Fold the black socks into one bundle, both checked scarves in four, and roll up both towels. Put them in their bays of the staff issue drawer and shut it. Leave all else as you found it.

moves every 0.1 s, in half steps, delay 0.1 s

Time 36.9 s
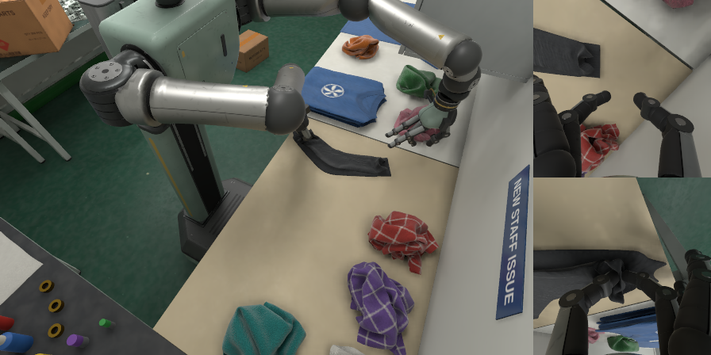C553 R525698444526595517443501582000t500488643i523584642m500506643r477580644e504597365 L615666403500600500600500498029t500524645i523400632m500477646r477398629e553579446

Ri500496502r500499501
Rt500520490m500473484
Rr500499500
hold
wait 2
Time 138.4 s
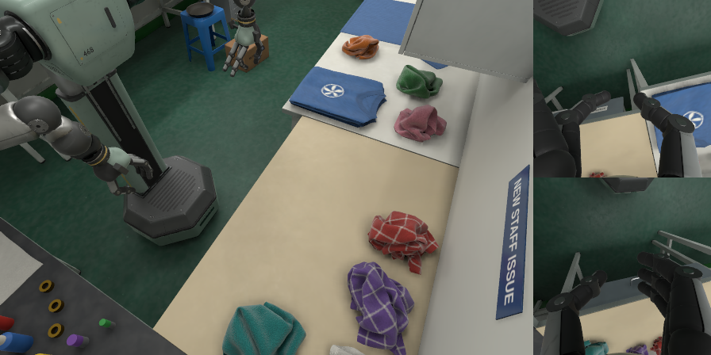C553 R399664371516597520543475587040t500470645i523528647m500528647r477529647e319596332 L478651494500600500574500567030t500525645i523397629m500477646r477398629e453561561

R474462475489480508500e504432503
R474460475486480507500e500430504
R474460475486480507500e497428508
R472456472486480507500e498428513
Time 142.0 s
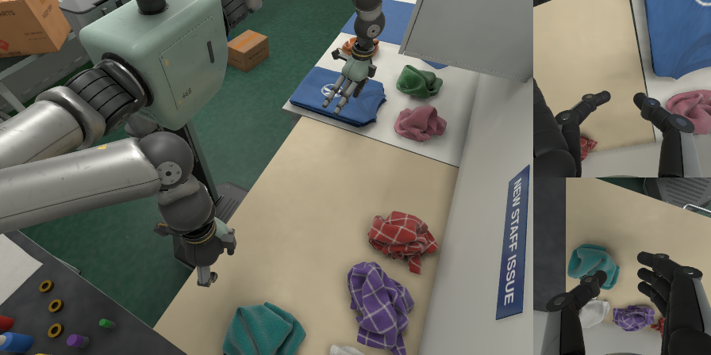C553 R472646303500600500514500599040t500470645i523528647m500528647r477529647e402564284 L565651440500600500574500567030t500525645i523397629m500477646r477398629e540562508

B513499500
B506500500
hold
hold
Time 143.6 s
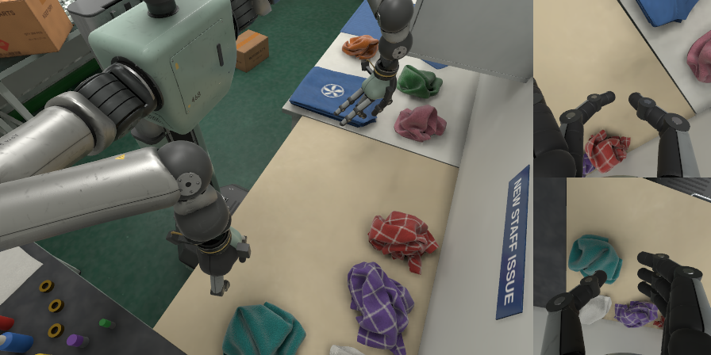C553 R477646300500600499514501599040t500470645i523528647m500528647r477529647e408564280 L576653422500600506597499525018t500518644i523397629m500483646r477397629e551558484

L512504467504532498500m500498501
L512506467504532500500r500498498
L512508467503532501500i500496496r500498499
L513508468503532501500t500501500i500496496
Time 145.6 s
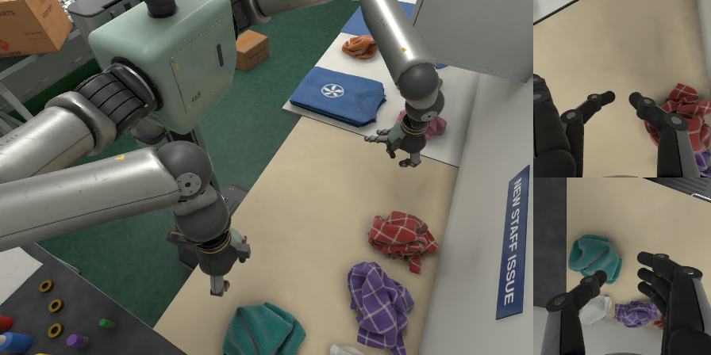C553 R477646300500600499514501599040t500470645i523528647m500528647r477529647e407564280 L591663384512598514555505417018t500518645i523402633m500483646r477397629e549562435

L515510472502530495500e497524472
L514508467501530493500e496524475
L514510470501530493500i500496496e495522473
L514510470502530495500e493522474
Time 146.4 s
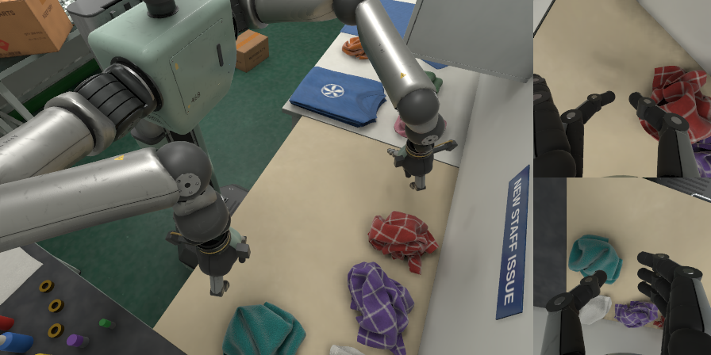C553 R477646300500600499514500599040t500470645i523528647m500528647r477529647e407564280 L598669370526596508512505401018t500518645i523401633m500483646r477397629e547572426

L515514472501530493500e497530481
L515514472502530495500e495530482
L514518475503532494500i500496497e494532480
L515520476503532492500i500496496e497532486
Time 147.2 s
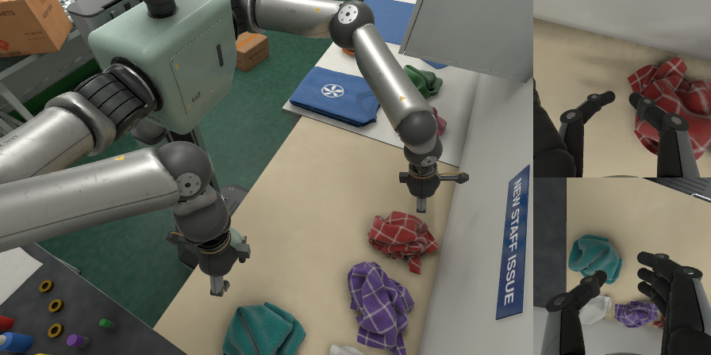C553 R477646300500600499514500599040t500470645i523528647m500528647r477529647e407564280 L606677356536593496466510406018t500518645i523397629m500483646r477397629e546582420

L513552482500518496500
L510564485
L505542493
hold
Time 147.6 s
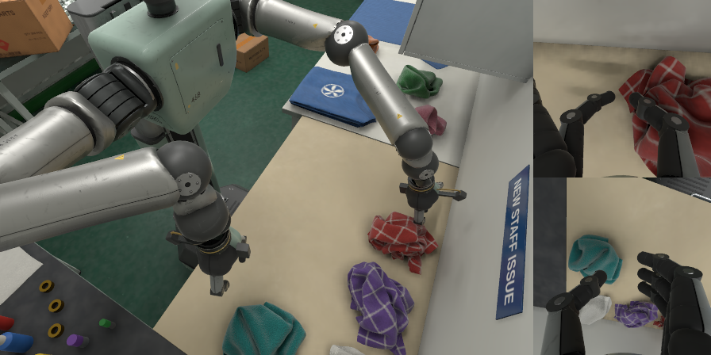C553 R477646300500600499514501599040t500470645i523528647m500528647r477529647e407564280 L609688352538592492454512412018t500518645i523397629m500483646r477397629e543593416

hold
hold
hold
hold
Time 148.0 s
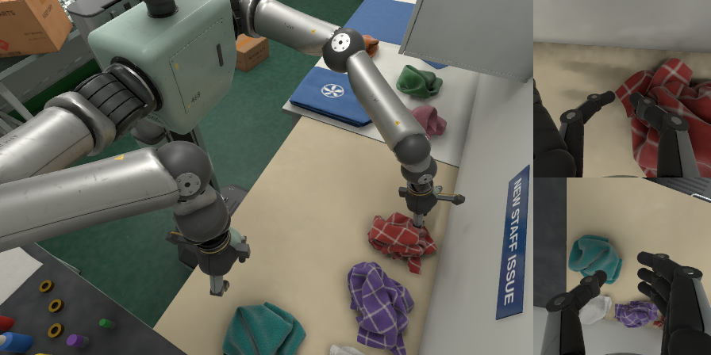C553 R477646300500600499514501599040t500470645i523528647m500528647r477529647e407564280 L609690351538592492454511412018t500518645i523397629m500483646r477397629e543594415

hold
L498500505
hold
hold
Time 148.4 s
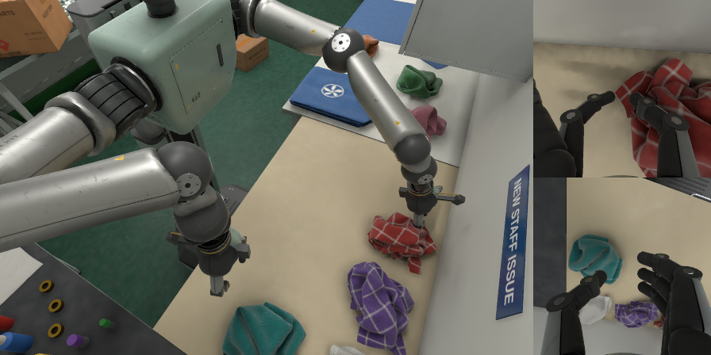C553 R477646300500600500514500599040t500470645i523528647m500528647r477529647e407564280 L609690351538592492454511412018t500518645i523397629m500483646r477397629e543595415

hold
L496504502
L496512500
L495518498
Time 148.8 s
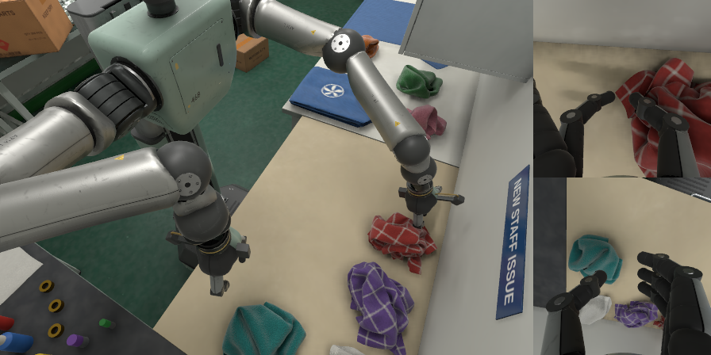C553 R477646300500600499514501599040t500470645i523528647m500528647r477529647e407564280 L609691351538592492454511412018t500518645i523397629m500483646r477397629e543595415

L496518500
L497516499
L495516498e485534485
L495516498e484536486
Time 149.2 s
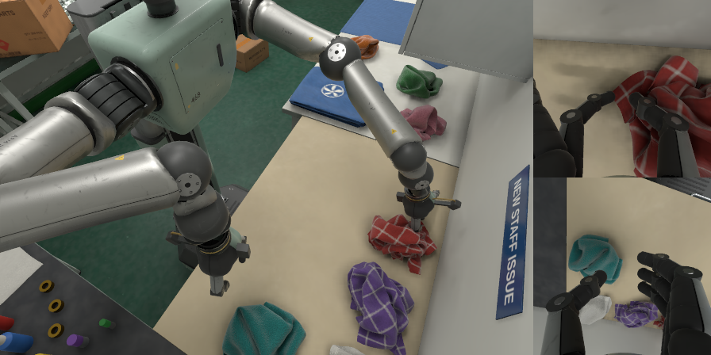C553 R477646300500600499514501599040t500470645i523528647m500528647r477529647e407564280 L609695350538592492454511412018t500518645i523397629m500483646r477397629e541599413

L496514502e485530485
L496512505
Lt500503501
L497510506
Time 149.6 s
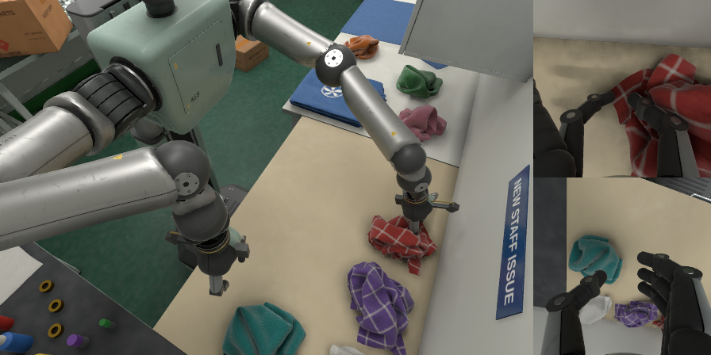C553 R477646300500600499514501599040t500470645i523528647m500528647r477529647e407564280 L608697349539592491454511412015t500516644i523397629m500483646r477397629e539603412

Lt500505502
Lt500503502m500501500
Lt500502501i500501501m500503499
Lt500498500i500504503m500509497r500502502
Lt500493498i500506505m500515494r500506505
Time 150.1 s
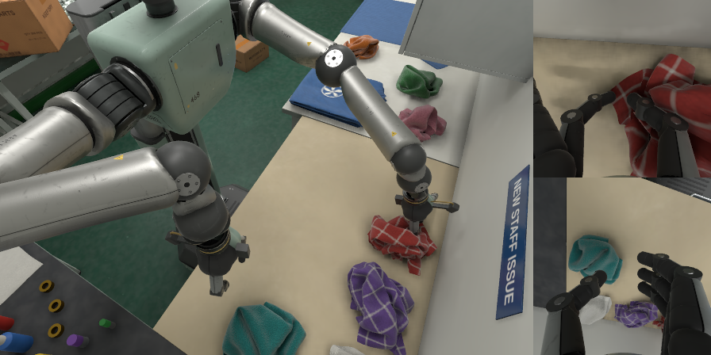C553 R477646300500600499514500599040t500470645i523528647m500528647r477529647e408564280 L608697349538592491454511412013t500515643i523398629m500485646r477397629e539603412

Lt500492497i500506505m500515493r500508506
Lt500488496i500506505m500517492r500507506
Lt500492498i500506505m500510496r500506505
Li500507505m500508497r500507505
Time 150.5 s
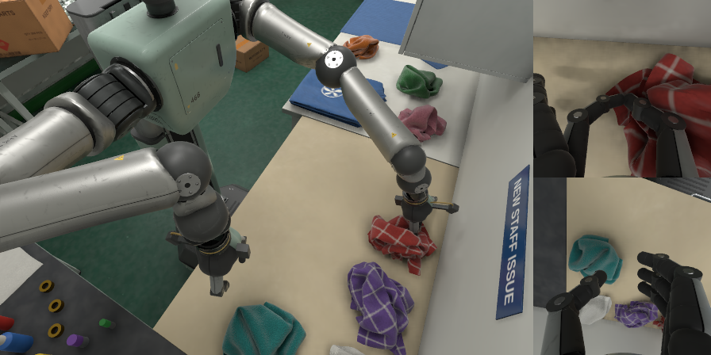C553 R477646300500600499514500599040t500470645i523528647m500528647r477529647e408564280 L608697349538592491454511412000t500510641i523405635m500497641r477405635e539603412

Lt500490496i500507504m500513494r500505504
Lt500491497i500506504m500512495r500503502
Lt500492498i500507504m500511496r500503502
Lt500493498i500507504m500510496
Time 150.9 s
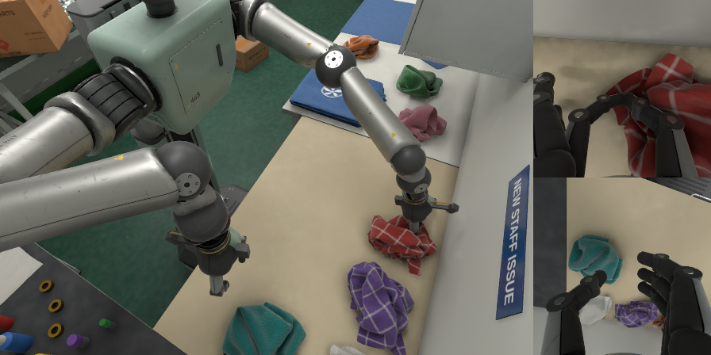C553 R477646300500600499514500599040t500470645i523528647m500528647r477529647e408564280 L608697349538592491454511412000t500509642i523412640m500497642r477410640e539603412

Lt500505503i500484488m500493504r500487489
Lt500504502m500495503
Lt500498500i500487490m500504499r500490492
Lt500492497i500501501m500516492r500502502
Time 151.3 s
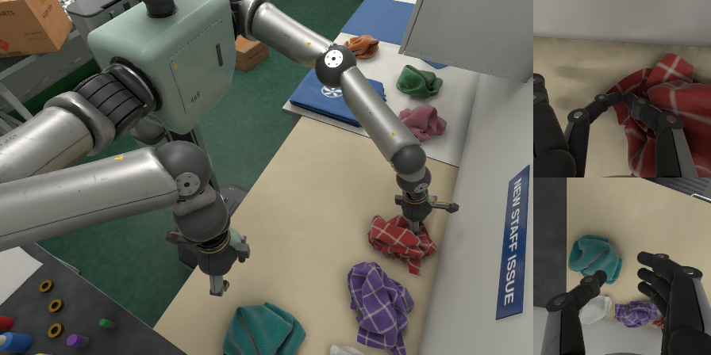C553 R477646300500600499514501599040t500470645i523528647m500528647r477529647e408564280 L608697349538592491454511412000t500510643i523401632m500492646r477401632e539603412

Lt500485493i500506505m500526485
Lt500482491i500506505m500528482r500506505
Lt500482491i500506505r500506505
Li500506504m500527482r500507505
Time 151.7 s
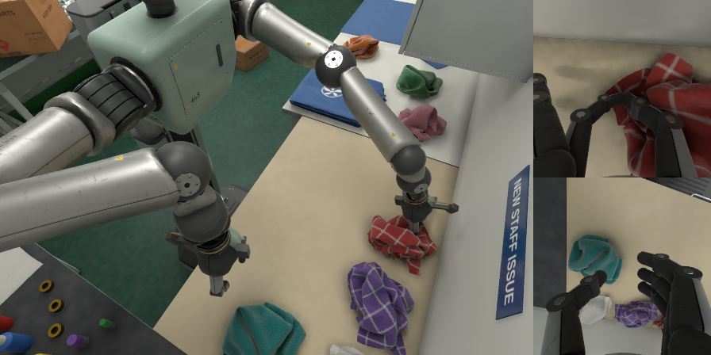C553 R477646300500600500514500599040t500470645i523528647m500528647r477529647e408564280 L608697349538592491454511412000t500508642i523406636m500497644r477405636e539603412

Lt500503503i500491492m500498503r500491493
Lt500501503m500500503
Lm500501502
Lt500498502i500492493m500505500
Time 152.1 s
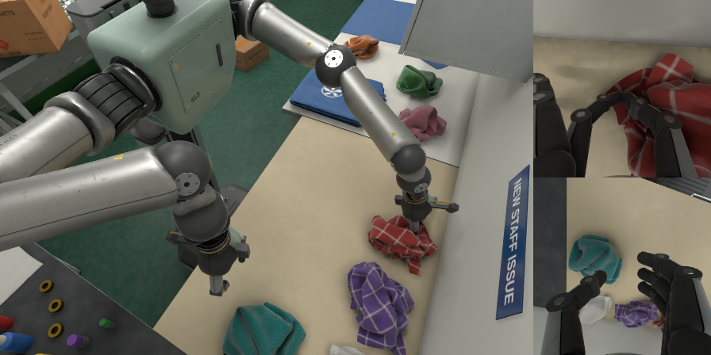C553 R477646300500600499514501599040t500470645i523528647m500528647r477529647e408564280 L608697349538592491454511412000t500508644i523404635m500494647r477401632e539603412

Lt500497501m500506499
Lt500496501
Lt500496500
L500510509t500495500
Lt500493497i500498498m500515493r500499499
Lt500485492i500501500m500529484r500502501
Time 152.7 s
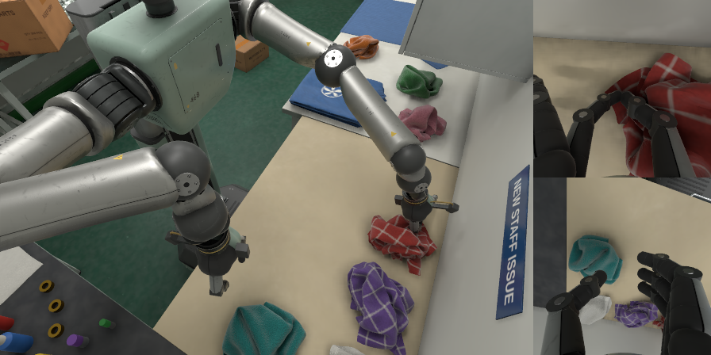C553 R477646300500600499514500599040t500470645i523528647m500528647r477529647e408564280 L608696349538592491454511412000t500506645i523401632m500493649r477399631e539603412

Lt500477486i500504503m500539473r500505504
Lt500477486i500505504m500539472r500507505
L498500513i500504503r500505504
L493486517i500503502r500503502
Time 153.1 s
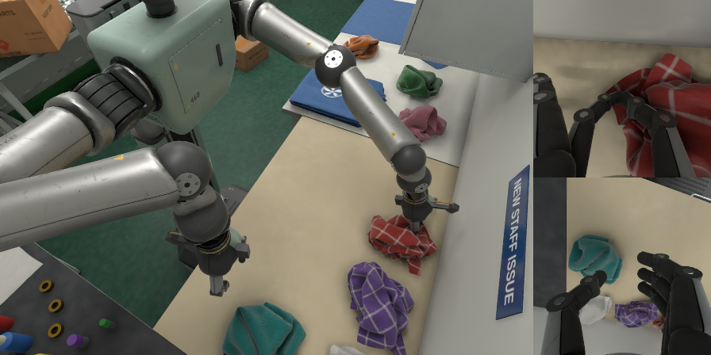C553 R477646300500600499514501599040t500470645i523528647m500528647r477529647e408564280 L608697349538592491454511412000t500505644i523408638m500495648r477408638e539603412

L490468519r500501501
L489454517i500501500
L488456515r500502501
L488458515r500501501
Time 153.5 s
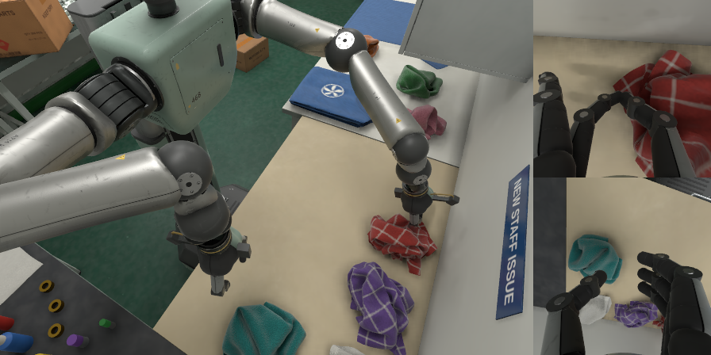C553 R477646300500600499514501599040t500470645i523528647m500528647r477529647e408564280 L606690352538592492454511412000t500505644i523414642m500495648r477410640e545596418

L490460515r500501501
L490462515t500500501i500493495m500503498r500499499
L490470512i500488492r500493495
Lt500501500i500486490m500502498r500490492
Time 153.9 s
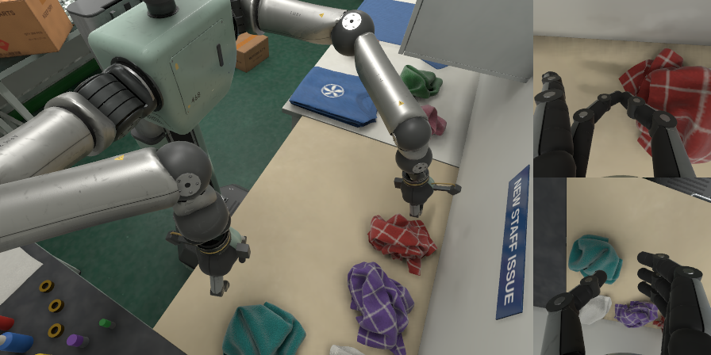C553 R477646300500600500514500599040t500470645i523528647m500528647r477529647e407564280 L604682354538592492454511412000t500506645i523415642m500493649r477412641e548588423

Lt500499499i500487490m500504498r500488491
L499498503i500491493m500505497r500491493
Lt500498499m500506497
Lr500497497
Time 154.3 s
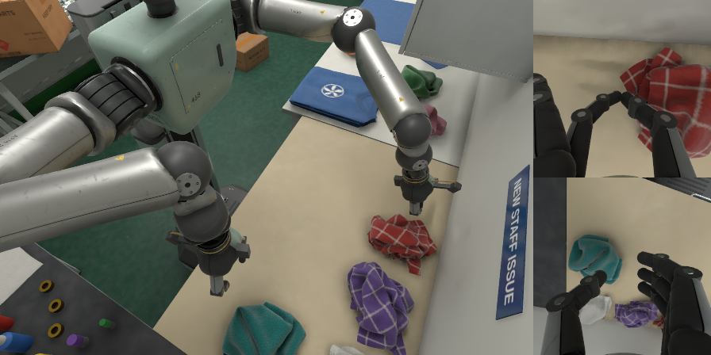C553 R477646300500600500514500599040t500470645i523528647m500528647r477529647e407564280 L604681355538592492454511412000t500507645i523403634m500493648r477401633e549587424

L503504501t500500499m500504498
L505512497497500504500t500506500i500498498m500497499r500498498
L508520494t500512500i500498498m500490499r500497498
R499498503 L511520494497500504500t500513500i500497497m500489499r500497498
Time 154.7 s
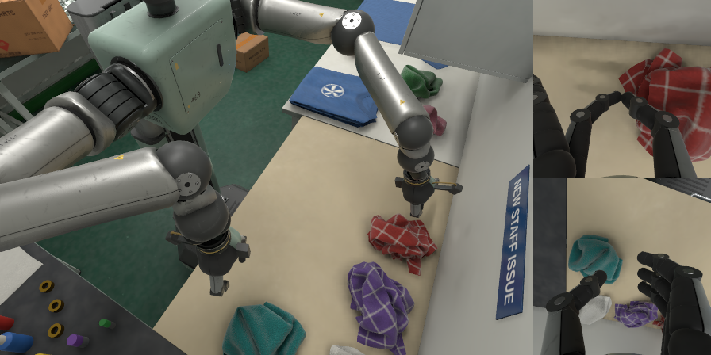C553 R477646300500600499514501599040t500470645i523528647m500528647r477529647e407564280 L605683354537593491454510412000t500509645i523400632m500492647r477402634e548588423

L508520494497500504500m500491500r500496496
L508518494495500503500t500505500
L508520494495500503500m500499500r500496497
L510520493497500504500
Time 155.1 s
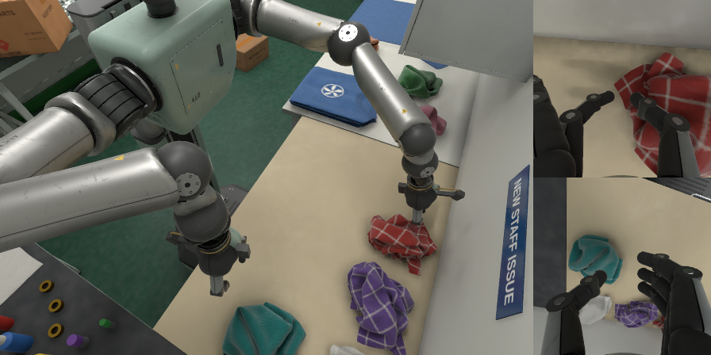C553 R477646300500600500514500599040t500470645i523528647m500528647r477529647e407564280 L607688352534593489454507411020t500520645i523400632m500482647r477401633e546593420

L510520493497500504500
L508518494497500504500r500499499
L505512497496500502500
L500504500i500496496
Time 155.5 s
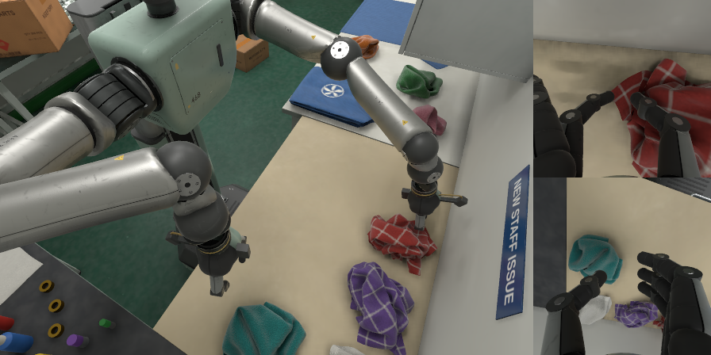C553 R477646300500600499514500599040t500470645i523528647m500528647r477529647e407564280 L609692349531594488454504411020t500520645i523400632m500482647r477397629e542600415

hold
hold
hold
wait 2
L495496507
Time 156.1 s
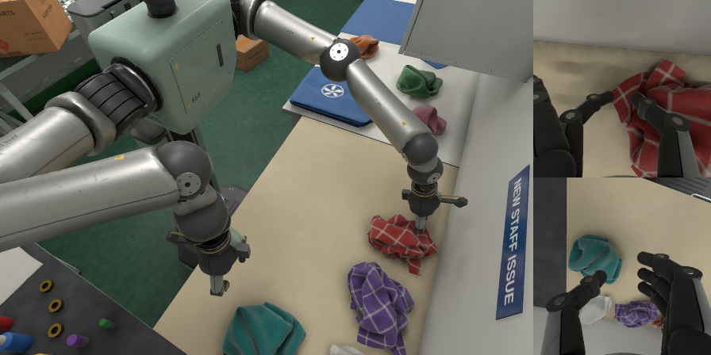C553 R477646300500600499514501599040t500470645i523528647m500528647r477529647e407564280 L610693349532594487454503411020t500520645i523400632m500482647r477398629e542600414

hold
hold
hold
L496500502
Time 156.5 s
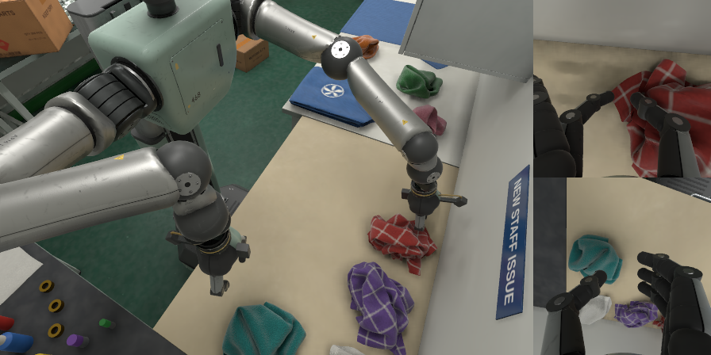C553 R477646300500600499514501599040t500470645i523528647m500528647r477529647e407564280 L610693350532594487454503411020t500520645i523400632m500482647r477398629e542600415

L496506502
L496510502
L496512502
L498512501
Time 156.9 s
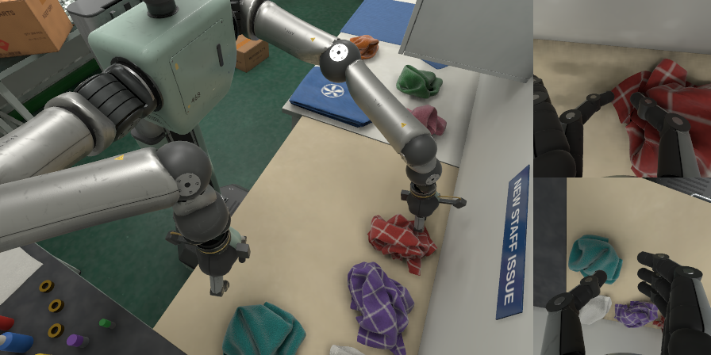C553 R477646300500600500514500599040t500470645i523528647m500528647r477529647e407564280 L609694349532594487454503411020t500520645i523400632m500482647r477398629e541601414

L498512501
L496512502
L495508503
L496506505t500501501
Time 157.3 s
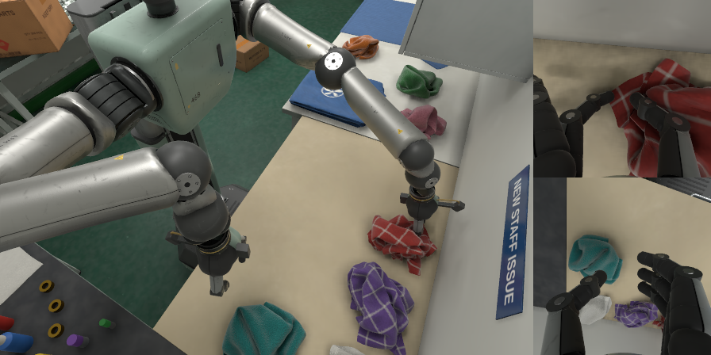C553 R477646300500600499514501599040t500470645i523528647m500528647r477529647e407564280 L610697348532594487454503411019t500519644i523400632m500482647r477398629e539605412

hold
hold
Lt500503502
Lt500502502i500497498m500501500
Lt500500501m500504499
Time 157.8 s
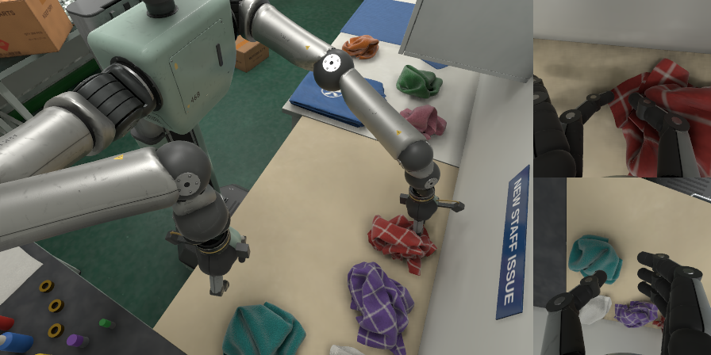C553 R477646300500600499514500599040t500470645i523528647m500528647r477529647e408564280 L609697348532594486453503412018t500517644i523400632m500482647r477398629e538605411

Lt500496499i500501500m500509497r500504504
Lt500492497i500506505m500514495r500506505
Li500506505m500512495r500506505
Lt500492497i500506505m500511496r500506505
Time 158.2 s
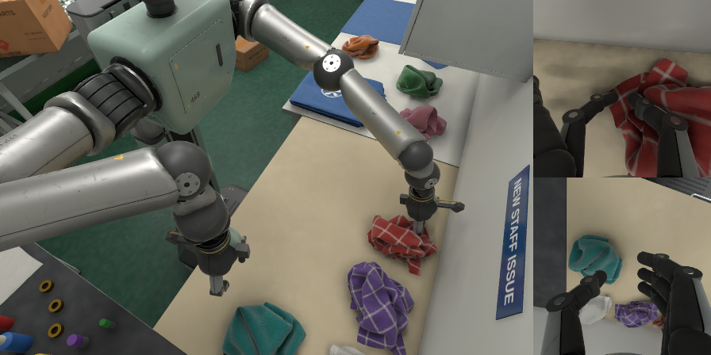C553 R477646300500600500514500599040t500470645i523528647m500528647r477529647e408564280 L609697348532594486453503412007t500515644i523401632m500490644r477400632e538605411

Lt500495499i500506505m500505499r500506505
Li500507505r500507505
Li500507504
Lt500495499i500504503m500504498
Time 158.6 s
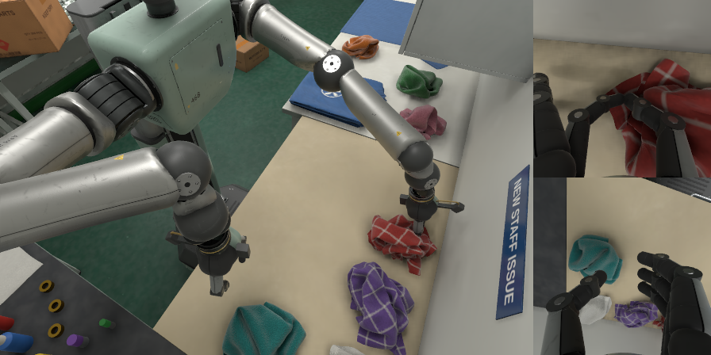C553 R477646300500600499514501599040t500470645i523528647m500528647r477529647e407564280 L609697348532594486453503412000t500511642i523408638m500496642r477407638e538605411

Li500505503m500504499r500504502
Lt500493498i500505503m500508497r500504502
Lt500491497i500502501m500511495r500505503
Lt500492497i500502501m500510495r500505503
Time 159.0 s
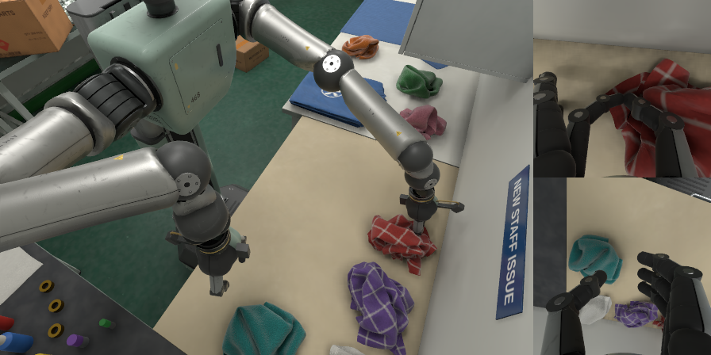C553 R477646300500600499514500599040t500470645i523528647m500528647r477529647e407564280 L609697348532594486453503412000t500510643i523414642m500496643r477413641e538605411

Lt500492497i500502501r500505502
Lt500487494i500501501m500518491r500502501
Lt500503502i500482486m500495504r500480486
Lt500500503i500481486m500498504
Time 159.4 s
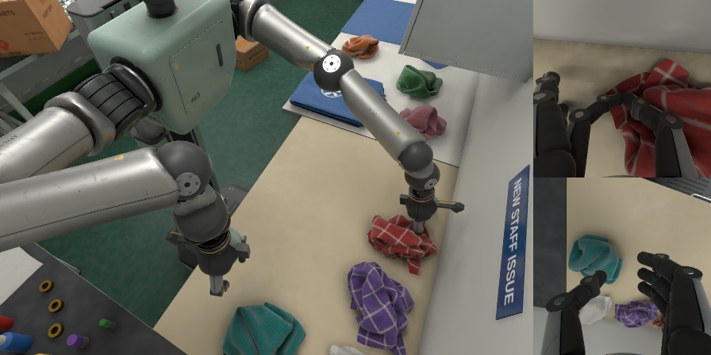C553 R477646300500600499514500599040t500470645i523528647m500528647r477529647e407564280 L609697348532594486453503412000t500509643i523416643m500497643r477418643e538605411

Lt500500502m500499503
Lt500498502m500503501
Lt500497501m500506500
Lt500496500m500506499
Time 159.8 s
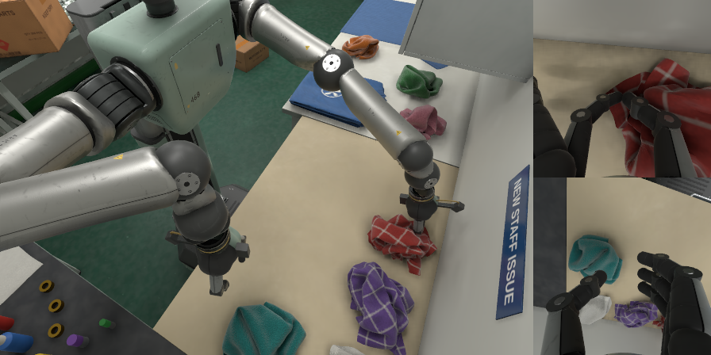C553 R477646300500600499514501599040t500470645i523528647m500528647r477529647e408564280 L609697348532594486453503412000t500509644i523398630m500494647r477398630e538605411

Lt500495500m500506499
Lt500494500
hold
Lt500492496i500501501m500515493
Lt500483491i500506505m500529484r500503503
Lt500476485m500540473r500506505
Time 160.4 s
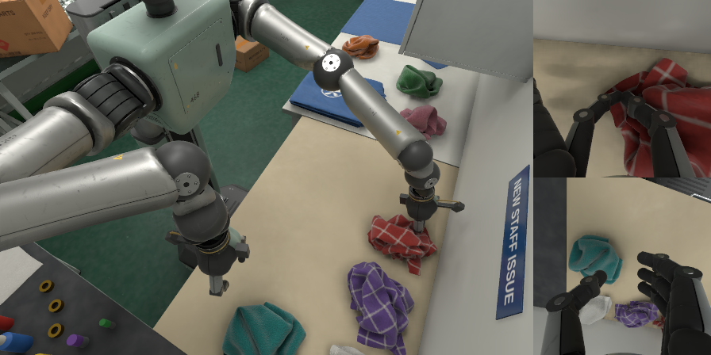C553 R477646300500600499514500599040t500470645i523528647m500528647r477529647e408564280 L609696348532594486453503412000t500507646i523398630m500494649r477398630e538605411

Lt500475485i500506505m500539472r500507506
Li500506505r500506505
Li500506505r500506505
Li500507505r500506505
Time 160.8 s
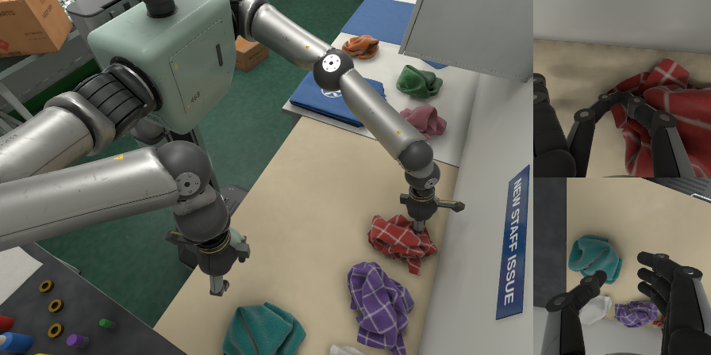C553 R477646300500600499514501599040t500470645i523528647m500528647r477529647e408564280 L609697348532594487454503412000t500506645i523405636m500495648r477405635e538605411

hold
Lr500504502
Li500503502
Li500504502
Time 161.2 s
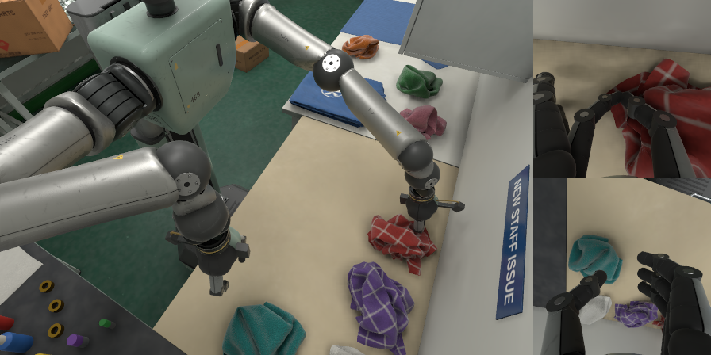C553 R477646300500600499514501599040t500470645i523528647m500528647r477529647e408564280 L609697348532594487454503411000t500506645i523411640m500495648r477413641e538605411

Li500503502
Li500502501
L496508514501500502500i500502501
L497508520i500501501
L496508527504498503500i500502501
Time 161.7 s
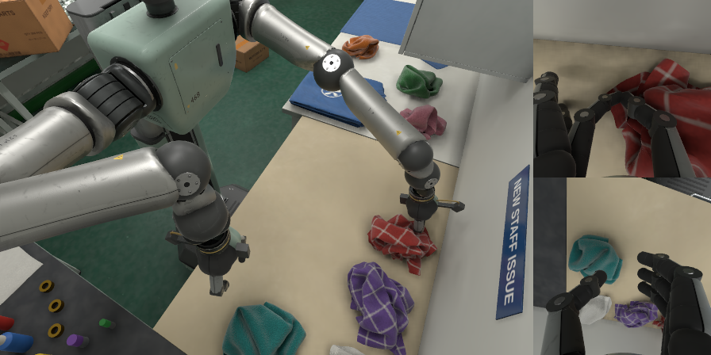C553 R477646300500600500514500599040t500470645i523528647m500528647r477529647e408564280 L609697348532594487453503412000t500506645i523415642m500495648r477416643e538605411

L495506530i500501500
L495506530i500498499
L497506529504500503500i500501500
L496506527
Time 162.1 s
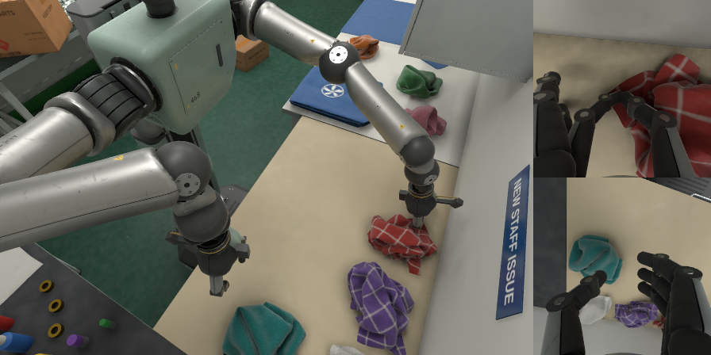C553 R477646300500600500514500599040t500470645i523528647m500528647r477529647e408564280 L609697352531594488454504411000t500506645i523416643m500495648r477416643e542602416

L493506526i500500499
L494506528i500502501
L496506527504500503500i500503501
L496506527i500505502
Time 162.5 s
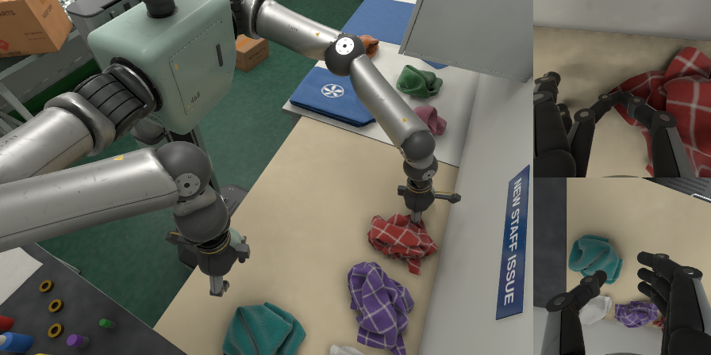C553 R477646300500600500514500599040t500470645i523528647m500528647r477529647e407564280 L609697356531595489454504411000t500506645i523417643m500495648r477416643e546600420

L496506527504498503500
L498506526i500502501
L497506524504500503500
L496506527
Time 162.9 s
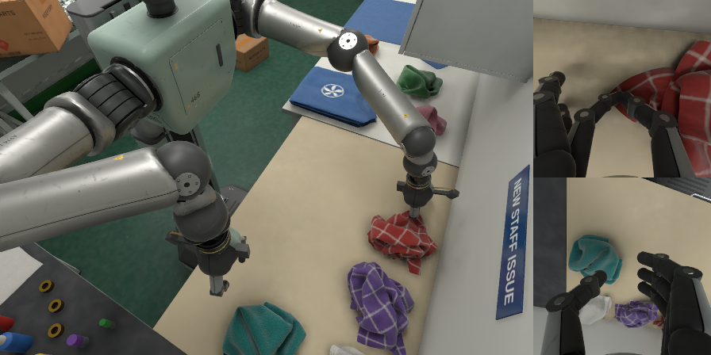C553 R477646300500600500514500599040t500470645i523528647m500528647r477529647e407564280 L609697360529595491454505411000t500506645i523422645m500495648r477416643e548599423

L496506527
L499506528504498503500
L498506526
L497506520
